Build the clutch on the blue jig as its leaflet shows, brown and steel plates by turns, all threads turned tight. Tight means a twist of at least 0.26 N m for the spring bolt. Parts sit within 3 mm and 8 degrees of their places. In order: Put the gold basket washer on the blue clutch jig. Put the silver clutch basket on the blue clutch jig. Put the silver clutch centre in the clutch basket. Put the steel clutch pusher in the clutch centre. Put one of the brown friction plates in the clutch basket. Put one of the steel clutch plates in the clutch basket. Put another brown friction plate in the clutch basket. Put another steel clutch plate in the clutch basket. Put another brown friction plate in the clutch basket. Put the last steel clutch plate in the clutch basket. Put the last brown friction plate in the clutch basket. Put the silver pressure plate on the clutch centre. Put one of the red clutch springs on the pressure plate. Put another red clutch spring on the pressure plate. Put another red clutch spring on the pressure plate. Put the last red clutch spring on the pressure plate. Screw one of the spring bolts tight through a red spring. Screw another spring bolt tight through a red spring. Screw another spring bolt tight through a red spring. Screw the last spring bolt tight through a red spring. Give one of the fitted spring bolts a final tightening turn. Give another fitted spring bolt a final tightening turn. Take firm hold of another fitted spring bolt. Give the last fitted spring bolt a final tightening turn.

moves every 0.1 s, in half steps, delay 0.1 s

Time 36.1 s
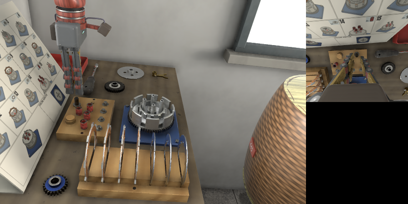C532 R454586393500600500498500600022e538453379

R504514503
R504514501
R504514501
R502514500
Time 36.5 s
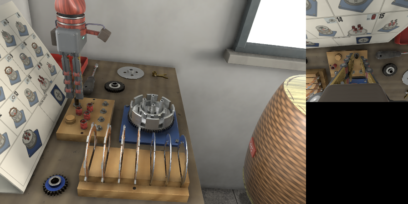C532 R454590393500600500498500600022e537455379

R502512500
hold
hold
hold
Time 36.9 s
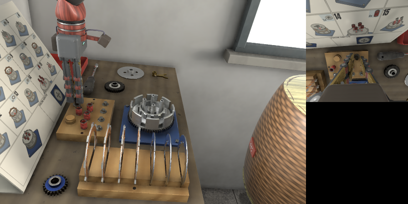C532 R454593393500600500498500600022e536456379

R502496502500500502478
hold
hold
hold
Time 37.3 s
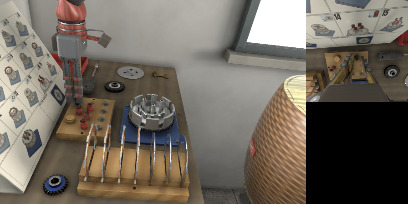C532 R454593393499600500498500600019e536456380

hold
hold
hold
hold
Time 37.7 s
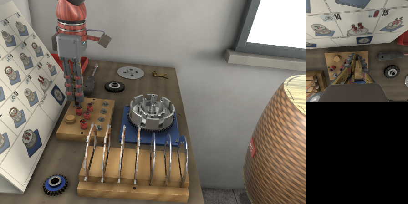C532 R454593393499600500498500600009e536456380

hold
hold
hold
hold
R504480501
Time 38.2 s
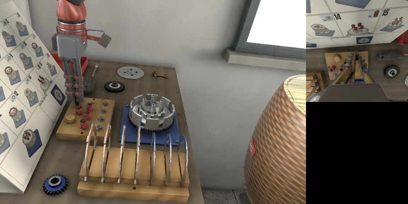C532 R454593393499600500498500600009e536456380

R504462501
R504450501
R506452501
R522454500
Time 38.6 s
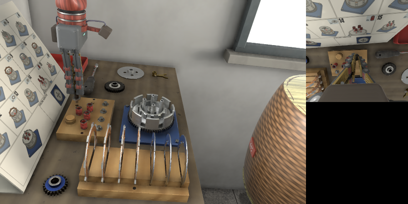C532 R454586393499600500498500600009e538453379

R545450496
R585448491
R617446485
R635450482
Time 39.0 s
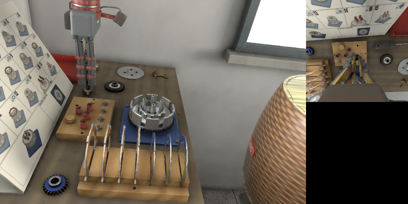C532 R466577391498600500498500600009e547443378

R640460481
R639476483499500496500
R631494483
R608514487
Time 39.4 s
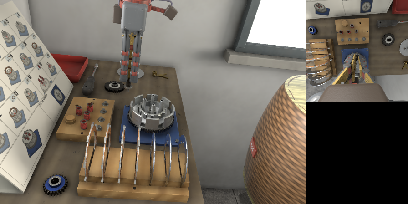C532 R497570387498600500498500600009e571425374

R579530490
R545534496
R525530498
R510514502
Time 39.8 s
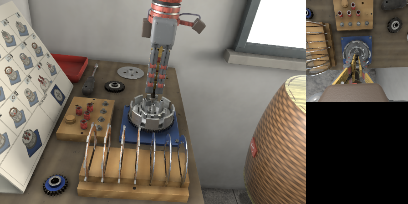C532 R508576385500600500498500600009e574425374

hold
R504496501
hold
hold
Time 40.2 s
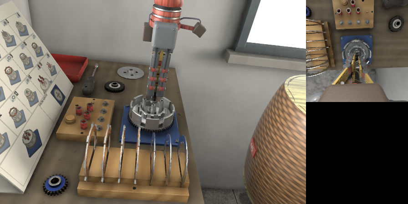C532 R509577385500600500498500600009e574425374

hold
R502498502
R502498502
hold
R502498500
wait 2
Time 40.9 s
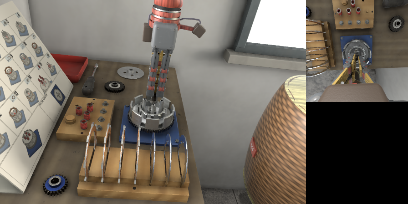C532 R508577385500600500498500600009e573425374

R502504502
R504512503
R504516503
R502514502
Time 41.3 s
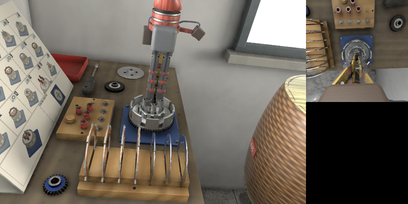C532 R509580385500600500498500600009e572427375

hold
R504502501
hold
hold
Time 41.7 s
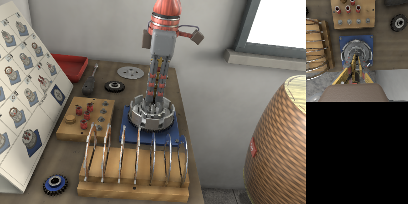C532 R508581385499600500498500600009e571427375

hold
R502496500500500500510
hold
hold
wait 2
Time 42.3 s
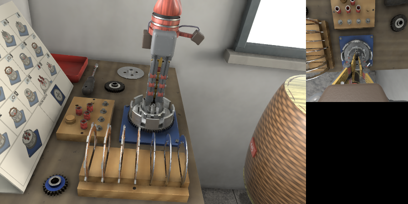C532 R509581385499600500498500600012e571427375

hold
hold
hold
R504488503
R502478500500498500500
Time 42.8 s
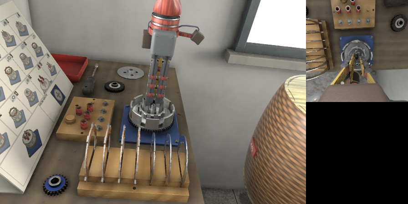C532 R509581385500600500498500600019e571427375

R498476487497484504500
R495480471493466507500
R494480456488448510500
R492476446486436512500
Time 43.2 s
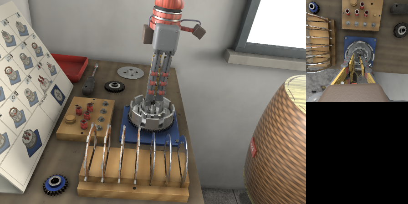C532 R508577381497600497482503598019e574425374

R490474441485430514500
R488474441485428514500
R488472441483428515500
R489474439483426515500
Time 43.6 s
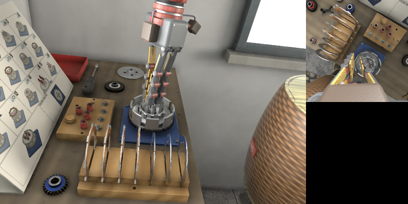C532 R505572368492598483432508573019e578424371

R491480439483428513500
R488486441485428514500
R492494446485434514500
R493496450486440512500
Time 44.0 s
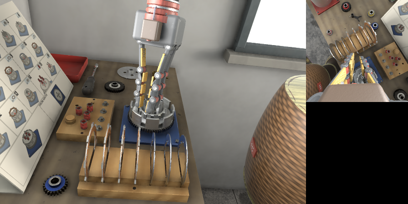C532 R502570355495595470405505531019e577426370

R495498460488450510500
R496500469490460508500
R498502479493472507500
R499500486495482503500
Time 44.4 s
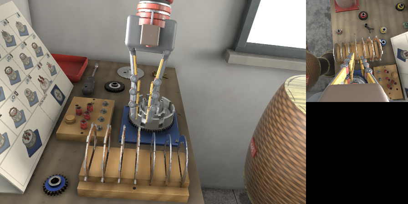C532 R501570348500593463400501502019e573429369

R503500494498492502500
hold
hold
R502496502
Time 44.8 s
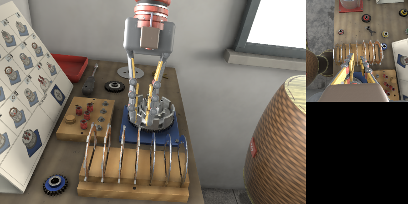C532 R501570347501593462400500498019e572429369

R502498500
R500506500
R500514500
R500518498
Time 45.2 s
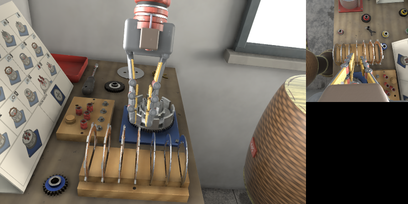C532 R501572347501593462400500498019e572429369

R503514496
R503512494
R503510494
R503510494
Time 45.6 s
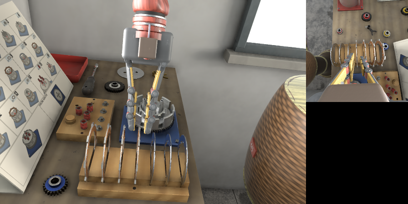C532 R500575346501593462400500498019e570431369

R503510496
hold
hold
R502496502498498502500
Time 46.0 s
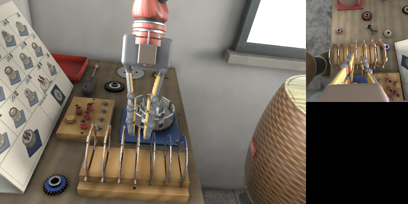C532 R500577345501593462400500498019e568433368

R504498503498498500481
R504498503500500500500
hold
R502496500
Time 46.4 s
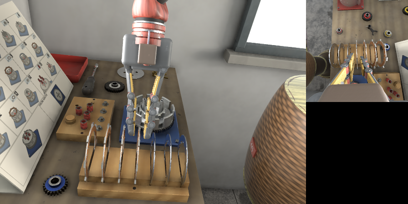C532 R500577345501592462400500498016e568433368

hold
hold
hold
hold
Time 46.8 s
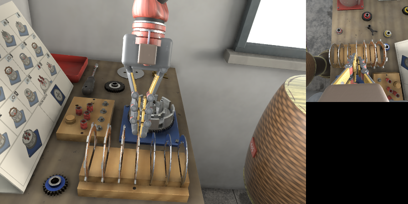C532 R500577345501592462400500498003e568433368

hold
hold
hold
hold
R504472501
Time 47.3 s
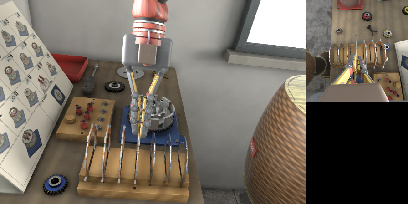C532 R500577345501592462400500498002e568433368

R504450501
R502436502
R503442507
R499448530497504495500
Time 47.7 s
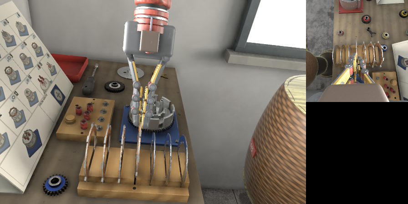C532 R501570345501592462400500498002e573429368

R497454558492510490500
R497454585486516485500
R499458595483522481500
R502472590478534474500
